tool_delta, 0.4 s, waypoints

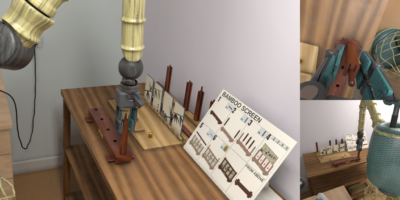R -24 684 1198, -2 100 0, -92 -1 -39, 35. Base. Camera 849, 4 43 90, 99 -10 0

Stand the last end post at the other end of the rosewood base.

R500500494500500500499
